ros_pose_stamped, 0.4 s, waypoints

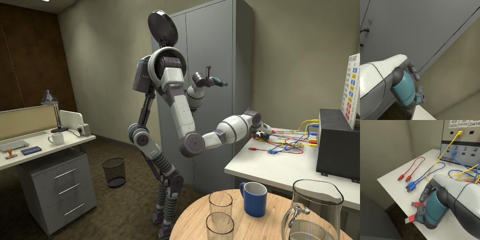R 639 -366 786, 21 54 -81, 84 -53 -13, 1, tips 25 41 133, 27 71 134, 9 54 91. L 533 -140 1159, 85 -40 -34, -42 -91 0, 7, tips 24 -39 133, 27 -78 135, 9 -54 93. Base. Camera -336 -1244 1251, 38 89 -24, 91 -40 -7
right_pose: {position: {x: 0.6386, y: -0.3663, z: 0.7860}, orientation: {x: -0.842, y: -0.444, z: -0.231, w: 0.200}}
right_gripper: {position: 0.0009}
right_thumb: {thumb_x: 0.0253, thumb_y: 0.0413, thumb_z: 0.1325}
right_index: {index_x: 0.0274, index_y: 0.0710, index_z: 0.1343}
right_middle: {middle_x: 0.0085, middle_y: 0.0542, middle_z: 0.0909}
left_pose: {position: {x: 0.5331, y: -0.1397, z: 1.1587}, orientation: {x: 0.798, y: -0.175, z: 0.563, w: 0.126}}
left_gripper: {position: 0.0069}
left_thumb: {thumb_x: 0.0239, thumb_y: -0.0388, thumb_z: 0.1331}
left_index: {index_x: 0.0265, index_y: -0.0781, index_z: 0.1354}
left_middle: {middle_x: 0.0089, middle_y: -0.0541, middle_z: 0.0926}
base: {forward: 0.0000, left: 0.0000, turn_left: 0.000}

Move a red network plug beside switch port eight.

right_pose: {position: {x: 0.6521, y: -0.3816, z: 0.7864}, orientation: {x: -0.843, y: -0.443, z: -0.232, w: 0.200}}
right_gripper: {position: 0.0000}
right_thumb: {thumb_x: 0.0257, thumb_y: 0.0433, thumb_z: 0.1314}
right_index: {index_x: 0.0277, index_y: 0.0693, index_z: 0.1334}
right_middle: {middle_x: 0.0086, middle_y: 0.0540, middle_z: 0.0905}
left_pose: {position: {x: 0.5335, y: -0.1399, z: 1.1589}, orientation: {x: 0.798, y: -0.175, z: 0.563, w: 0.126}}
left_gripper: {position: 0.0068}
left_thumb: {thumb_x: 0.0240, thumb_y: -0.0387, thumb_z: 0.1331}
left_index: {index_x: 0.0266, index_y: -0.0782, index_z: 0.1354}
left_middle: {middle_x: 0.0089, middle_y: -0.0540, middle_z: 0.0926}
base: {forward: -0.0001, left: -0.0001, turn_left: -0.001}
